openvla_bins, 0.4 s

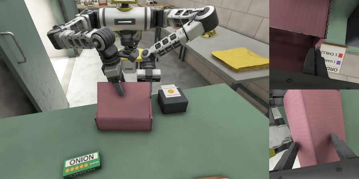R -54 -12 590, 23 74 64, -2 66 -75, 75. L 65 26 646, -2 95 -32, 100 0 -6, 2. Base. Camera 537, -2 -78 -62

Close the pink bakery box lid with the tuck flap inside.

128 147 126 153 128 126 173 128 128 128 128 128 128 0 128 128 128
